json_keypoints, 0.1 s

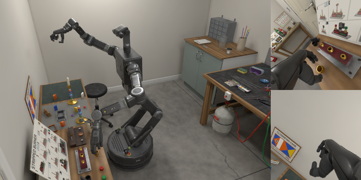R 560 -204 1382, 40 16 -90, 89 16 42, 22, tips 16 21 106, 17 72 108, 6 43 74, -10 40 66, -22 39 60. L 442 653 916, 0 0 -100, -34 -94 0, 47, tips 15 -16 124, 23 -78 125, 6 -78 125, -10 -40 66, -22 -39 60. Base. Camera 522 1670 1943, -29 -81 -51, -94 34 -1
{"right": {"points": [512.2, -222.7, 1490.2, 541.7, -207.0, 1373.1, 578.8, -200.4, 1390.8], "thumb": [16.2, 21.2, 106.3], "index": [16.6, 72.3, 107.7], "middle": [6.4, 43.3, 74.1], "ring": [-9.8, 40.2, 65.7], "little": [-21.6, 38.9, 59.8]}, "left": {"points": [441.7, 653.5, 1036.1, 430.3, 621.8, 916.2, 453.0, 685.0, 916.1], "thumb": [15.1, -15.6, 124.1], "index": [23.3, -77.6, 125.0], "middle": [6.4, -77.9, 125.2], "ring": [-9.9, -40.5, 66.0], "little": [-21.6, -39.3, 59.8]}, "base": [0.0, 0.0, 0.000]}

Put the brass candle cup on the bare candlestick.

{"right": {"points": [512.2, -222.7, 1490.4, 541.5, -207.1, 1373.2, 579.0, -200.4, 1391.0], "index": [16.4, 72.4, 107.7], "middle": [6.4, 43.1, 73.6], "little": [-21.4, 38.9, 59.9]}, "left": {"points": [439.7, 655.5, 1022.5, 429.1, 626.1, 902.5, 450.1, 684.6, 902.4], "thumb": [15.1, -17.6, 124.1], "index": [23.4, -76.6, 125.0], "middle": [6.3, -76.9, 125.2], "ring": [-9.9, -39.5, 66.0], "little": [-20.6, -39.3, 59.8]}}
